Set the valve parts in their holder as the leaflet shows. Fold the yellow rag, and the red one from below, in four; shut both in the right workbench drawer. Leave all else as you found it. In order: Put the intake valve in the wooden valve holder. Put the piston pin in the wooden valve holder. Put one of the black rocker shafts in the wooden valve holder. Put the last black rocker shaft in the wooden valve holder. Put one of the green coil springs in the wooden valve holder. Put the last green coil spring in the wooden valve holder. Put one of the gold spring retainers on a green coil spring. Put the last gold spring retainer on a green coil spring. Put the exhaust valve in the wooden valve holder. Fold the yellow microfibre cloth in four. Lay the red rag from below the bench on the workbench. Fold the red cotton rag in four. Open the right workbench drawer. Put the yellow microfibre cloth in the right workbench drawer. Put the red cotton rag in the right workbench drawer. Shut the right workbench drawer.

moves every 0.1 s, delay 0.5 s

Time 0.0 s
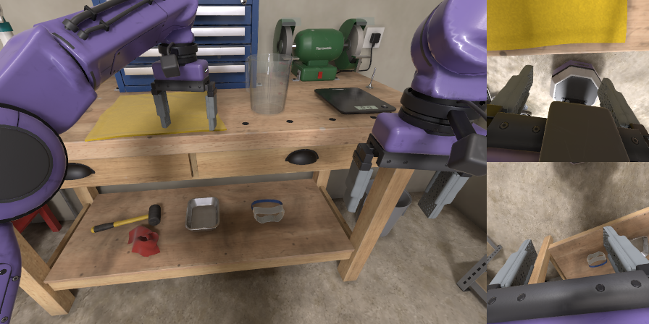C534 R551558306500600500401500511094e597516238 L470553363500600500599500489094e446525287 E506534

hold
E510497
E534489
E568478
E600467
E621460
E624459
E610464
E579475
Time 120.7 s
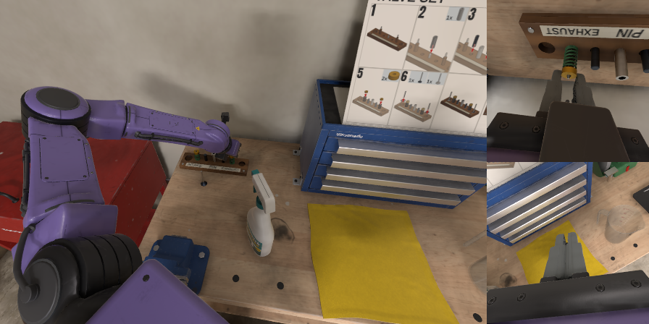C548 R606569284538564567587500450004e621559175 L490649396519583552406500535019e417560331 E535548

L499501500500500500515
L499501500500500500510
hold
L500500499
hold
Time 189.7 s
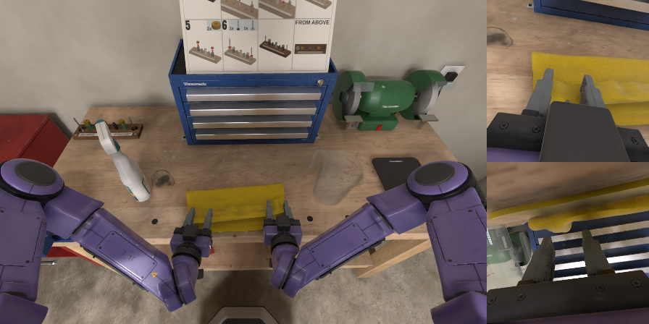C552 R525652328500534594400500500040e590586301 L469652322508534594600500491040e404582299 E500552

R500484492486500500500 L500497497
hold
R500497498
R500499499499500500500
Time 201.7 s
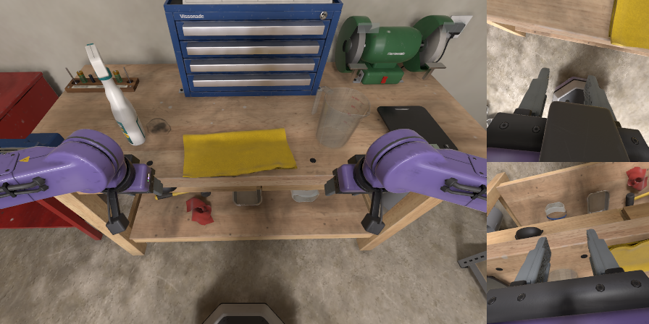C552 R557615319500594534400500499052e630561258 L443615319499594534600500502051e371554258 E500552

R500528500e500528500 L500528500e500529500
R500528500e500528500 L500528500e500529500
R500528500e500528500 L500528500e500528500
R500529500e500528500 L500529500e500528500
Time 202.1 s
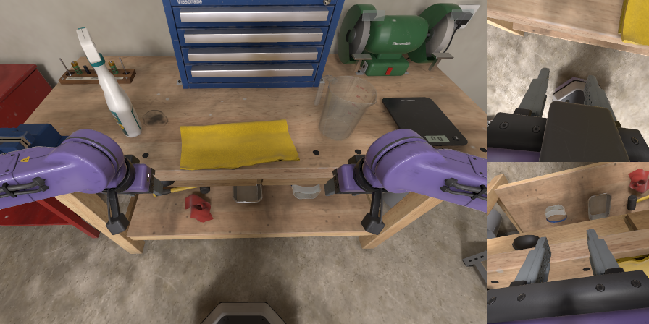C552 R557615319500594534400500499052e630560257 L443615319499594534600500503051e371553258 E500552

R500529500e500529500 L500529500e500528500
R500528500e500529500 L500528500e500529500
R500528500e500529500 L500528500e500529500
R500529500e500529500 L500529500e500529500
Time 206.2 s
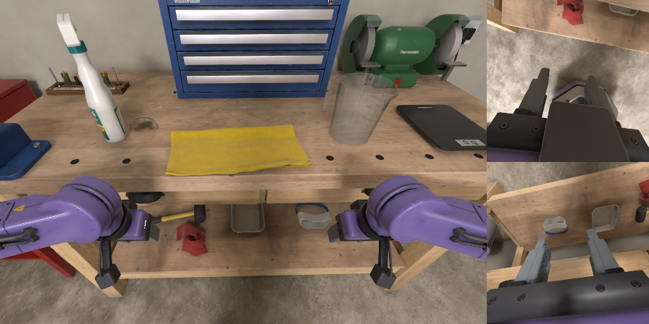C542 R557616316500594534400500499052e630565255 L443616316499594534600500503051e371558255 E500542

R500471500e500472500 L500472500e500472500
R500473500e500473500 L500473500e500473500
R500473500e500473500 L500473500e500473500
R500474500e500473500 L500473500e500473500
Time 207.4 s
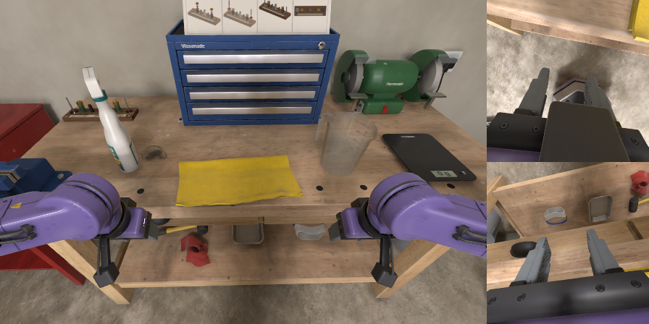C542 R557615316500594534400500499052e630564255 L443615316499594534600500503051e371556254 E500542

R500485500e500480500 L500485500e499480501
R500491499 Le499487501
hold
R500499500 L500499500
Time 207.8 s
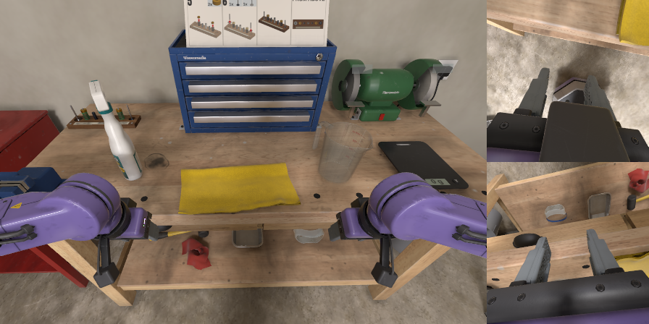C542 R557615316500594534400500499052e630563255 L443615316499594534600500503051e371556255 E500542

hold
hold
R492497504499500500500
R484494510497499500500
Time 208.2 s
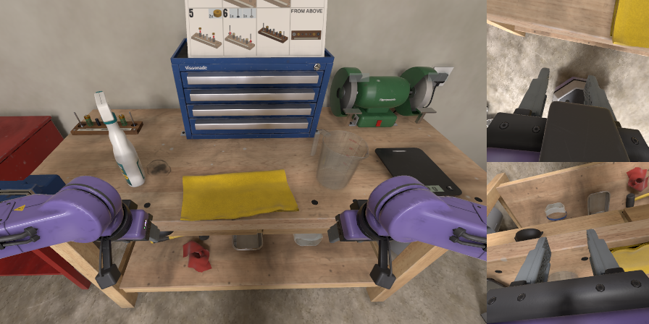C542 R557617316500594534400500499052e630564255 L442617316499594534600500503051e371557255 E500542

R472490518495498500500
R463487524494497500504
R456486527493497500500e462470550
R453485528492497500500e457473549
R453485528492497500500e454478546
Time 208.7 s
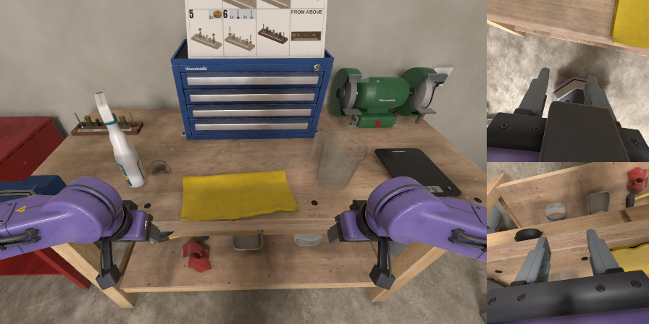C542 R556617317500594534400500498052e628562258 L442617316499594534600500503051e371557255 E500542

R453485529492497500504e453481541
R454486529493497500500e452485537
R453488529493497500500e451490535
R454495529493497500500
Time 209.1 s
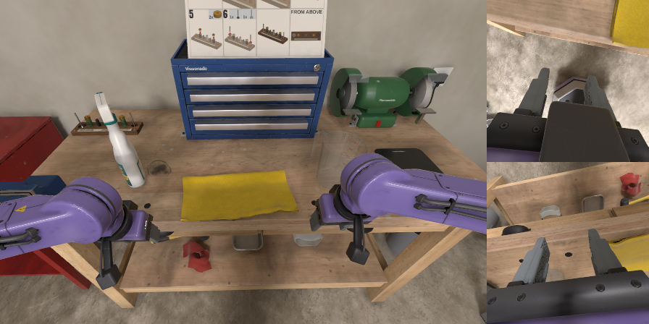C542 R544613324499596527400501496056e617552273 L443617316499594534600500503051e371557255 E500542

R454501530493498500500
R455508531494498500500
R455511531494499500500e446513527
R455514531494499500500
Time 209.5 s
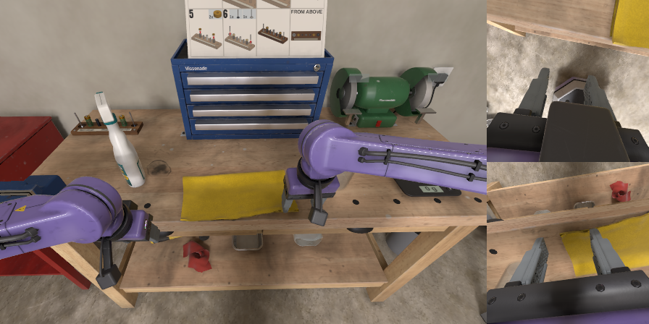C542 R531608333499598519400501493060e605547284 L443617316499594534600500503051e371557255 E500542

R456515530494499500500
R459519528495499500500
R465523524496499500500
R477530517
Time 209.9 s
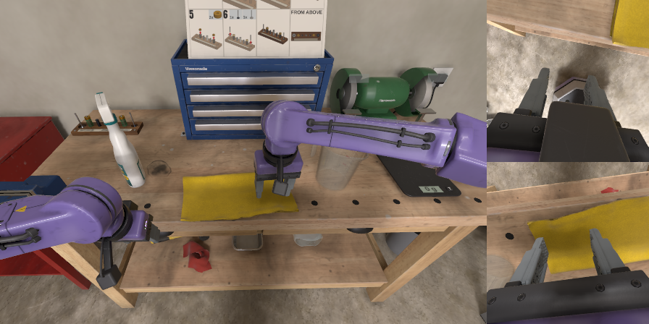C542 R516608342500600510400501490060e588546294 L443617316499594534600500503051e371557255 E500542

R488533510499499501500e482523507
R496531505e495519505
R500524502e500515504
R501514501
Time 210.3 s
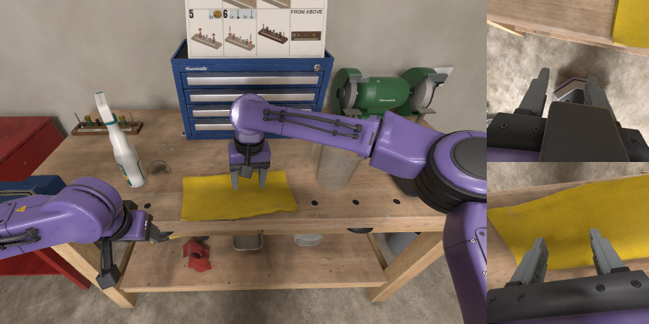C542 R499613353500600502401500489060e564553302 L443617316499594534600500503051e371557255 E500542

R501507500
hold
hold
hold
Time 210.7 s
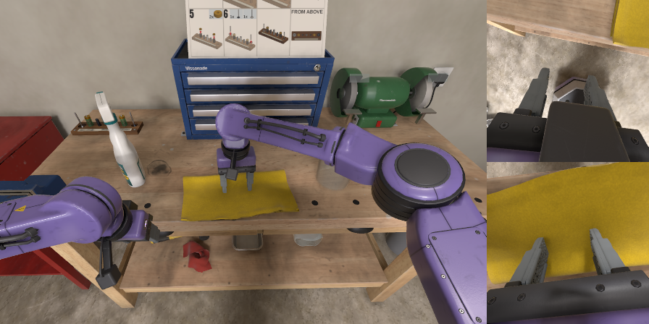C542 R494623357500600500401500488060e560559304 L443616316499594534600500503051e371557255 E500542

R501501500
R500502500
R500503500
R500503500
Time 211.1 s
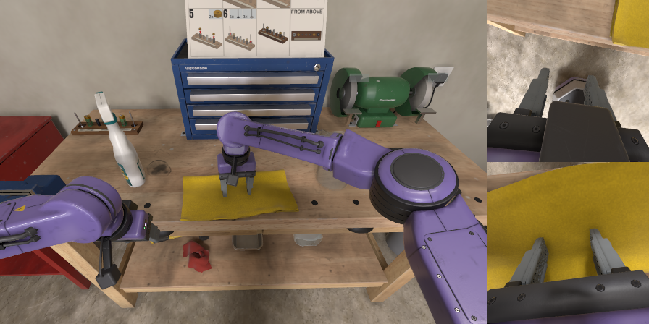C542 R495626357499600500401499488060e560560304 L443616316499594534600500503051e371557255 E500542

R500504500
R500504500
R500504500
R500504500
hold
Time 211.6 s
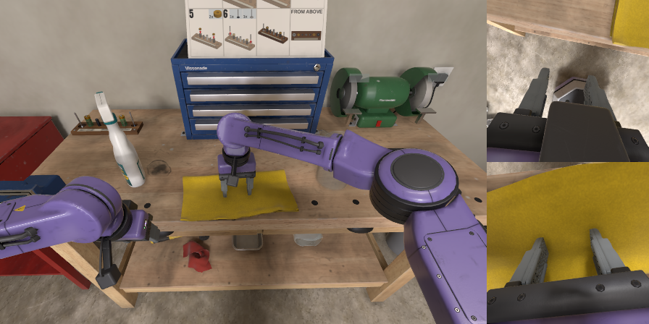C542 R495626357499600500401499488060e560561304 L443616316499594534600500503051e371557255 E500542

R500503500
R500503500
hold
hold
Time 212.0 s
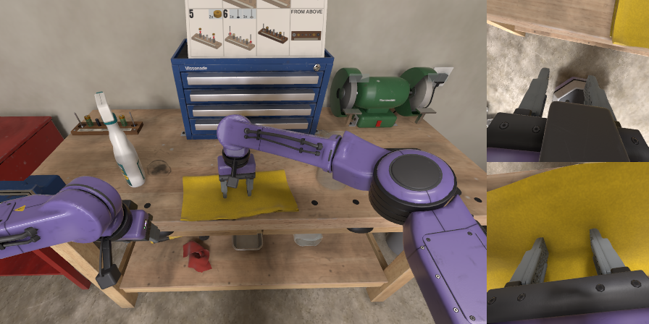C542 R495627357500600500401500488060e560561305 L443616316499594534600500503051e371557255 E500542

R500503500500500500490
R500504500500500500490
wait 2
R500503500499500500493
R500504500
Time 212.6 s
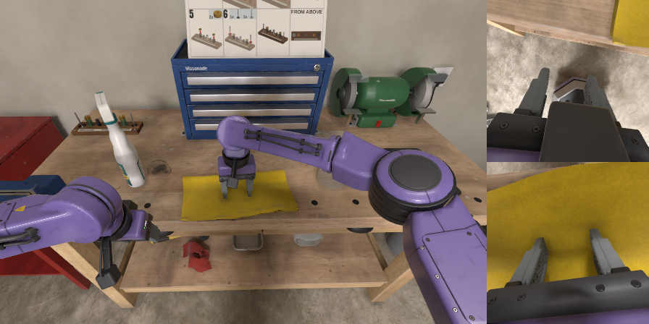C542 R495628357500600500401500488052e560561305 L443616316499594534600500503051e371557255 E500542

hold
hold
R500504500500500500490
R500504500500500500490
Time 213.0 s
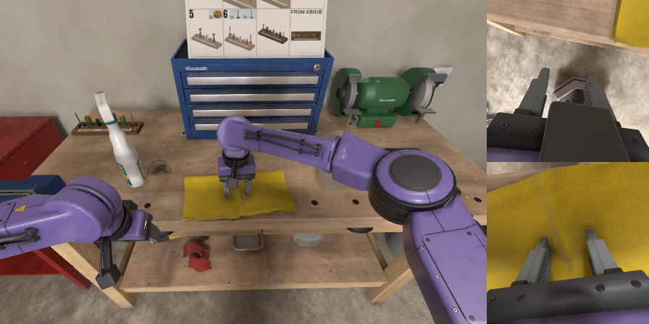C542 R495628357500600501401500488043e560561305 L443616316499594534600500503051e371557255 E500542

hold
hold
R500504500500500500493
hold
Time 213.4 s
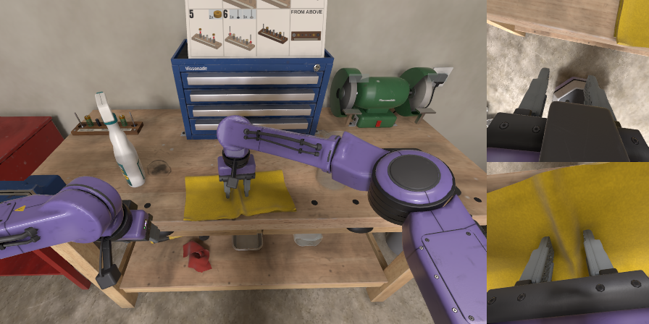C542 R495628357500600500401500488034e560561305 L443616316499594534600500503051e371557255 E500542

hold
hold
R500504500499500500490
R500504500499500500490
hold
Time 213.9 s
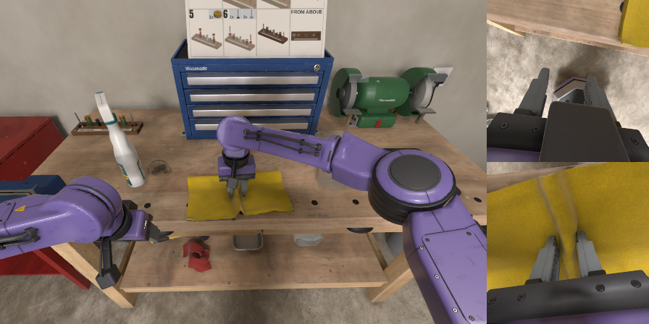C542 R495628357500600501401500488027e560561305 L443616316499594534600500503051e371557255 E500542

hold
R500504500500500500492
hold
hold
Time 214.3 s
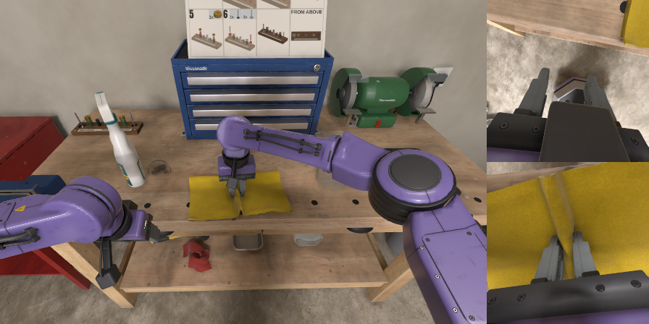C542 R495628357500600500401500488019e560561305 L443616316499594534600500503051e371557255 E500542

hold
R500504500500500500493
R500504500500500500493
R500505500499500500495
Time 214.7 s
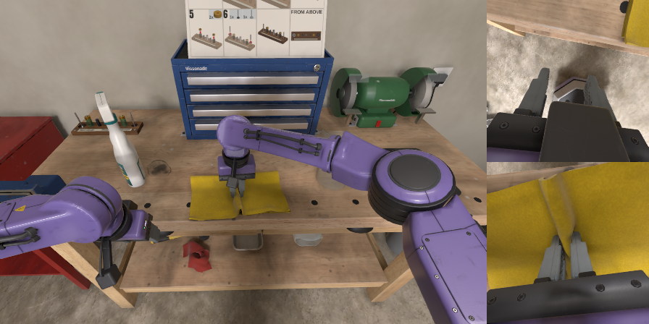C542 R495628357500600500401500488014e559561305 L443616316499594534600500503051e371557255 E500542

R500504500499500500495
R500504500499500500495
hold
hold
hold
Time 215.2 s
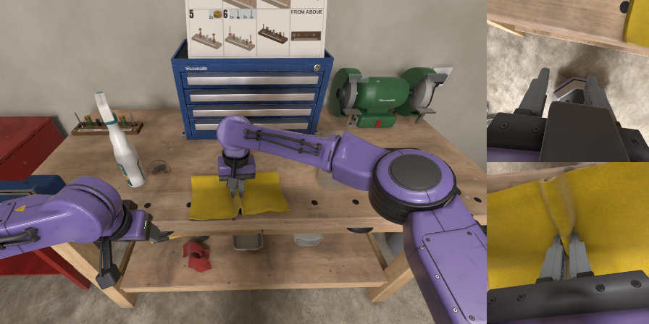C542 R495628357500600501401500488011e560561305 L443616316499594534600500503051e371557255 E500542

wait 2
R500498500
R500491500
R500481500
R500470500
R500464499
R500462499e498484496
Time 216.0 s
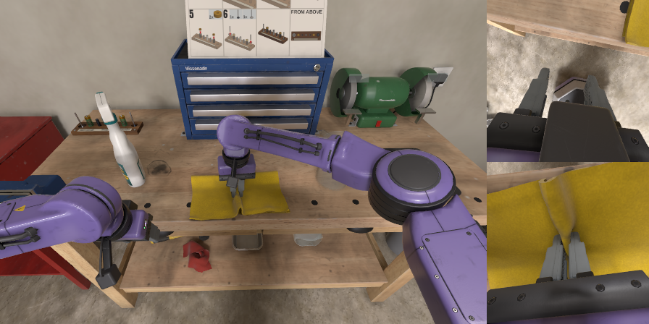C542 R495627357500600500401500488010e560561305 L443616316499594534600500503051e371557255 E500542

R500462499e497486497
R500462500500500499500
R500462500
R500462500
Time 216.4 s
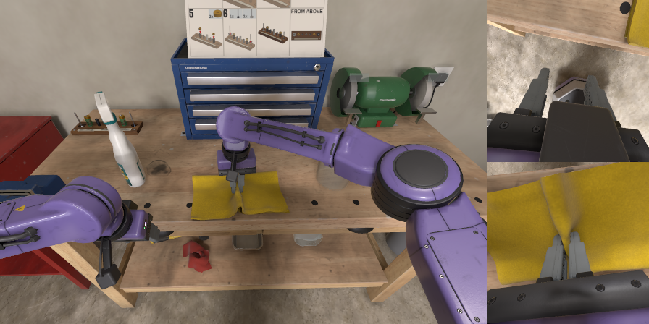C542 R495621357500600500401500488010e560558304 L443616316499594534600500503051e371557255 E500542

R500462500
R500463500
R502464500e494489495
R503466500
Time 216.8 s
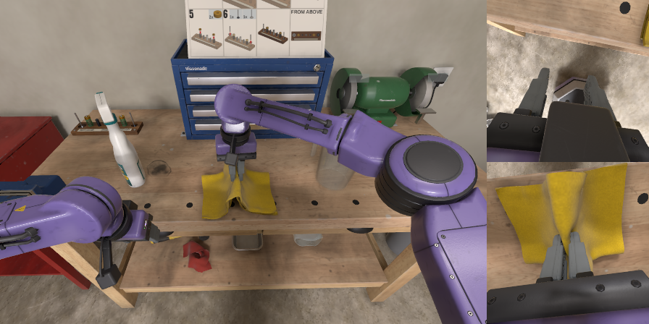C542 R495609357500600500401500488010e559553302 L443617316499594534600500503051e371557255 E500542

R508469500
R513474500
R520481500
R526487501
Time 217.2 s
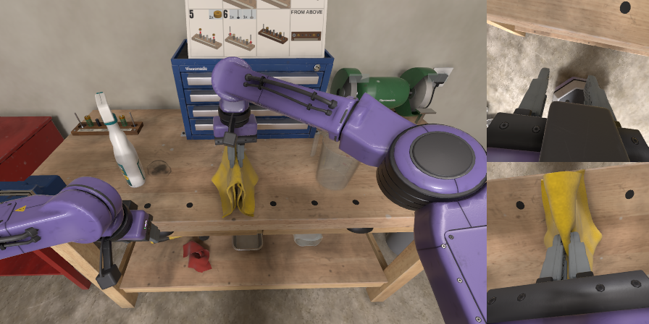C542 R495596357500600500401500488010e557548300 L443617316499594534600500503051e371557255 E500542

R531493501
R535496502e530498498
R537498501e531500498
R538498501e531501497
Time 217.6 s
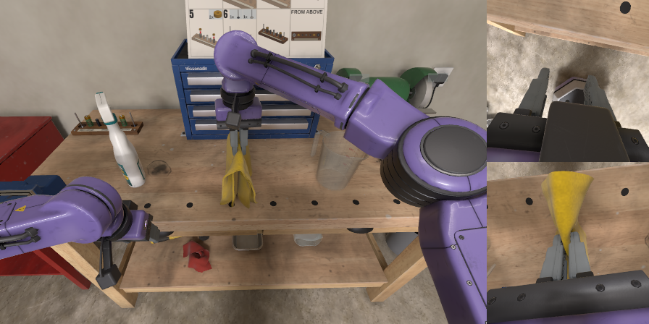C542 R497586357500600500401500488010e556544299 L443617316499594534600500503051e371557255 E500542

R538499501e530500496
R538498502e529500495
R538499502e528501495
R538498502
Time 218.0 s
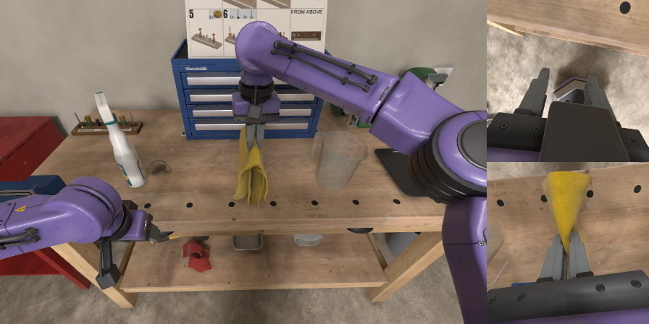C542 R509584357500600500401500488010e567542298 L443617316499594534600500503051e371557255 E500542

R538499501
R537498501
R534499501
R530498501
